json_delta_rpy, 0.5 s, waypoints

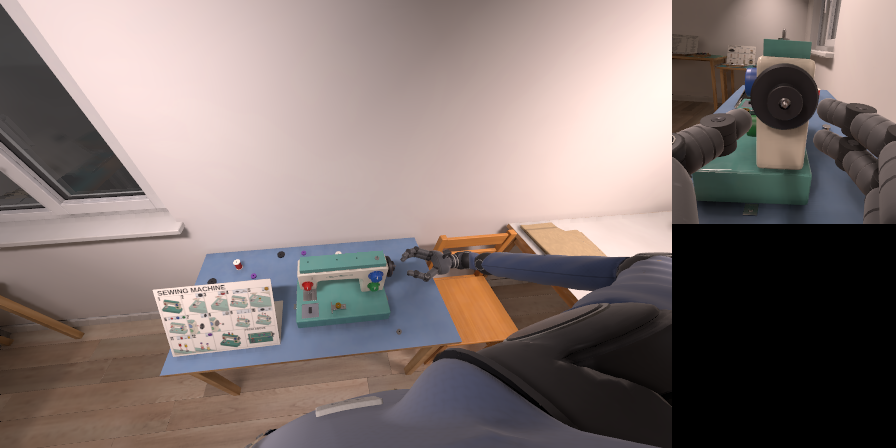R 544 -517 941, 25 97 1, 97 -25 0, 56, tips 0 -40 176, 15 38 178, -15 39 178. Base. Head -20 45. Camera 130 -39 1745, 66 -24 -71, -34 -94 -1

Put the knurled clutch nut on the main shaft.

{"arm": {"position": {"x": -0.3, "y": 1.0, "z": 1.5}, "thumb": {"thumb_x": 0.0, "thumb_y": -0.2, "thumb_z": 0.0}, "index": {"index_x": 0.0, "index_y": 0.1, "index_z": -0.1}, "middle": {"middle_x": 0.0, "middle_y": 0.1, "middle_z": -0.1}}, "base": {"forward": 0.0, "left": -0.3, "turn_left": 0.0}}
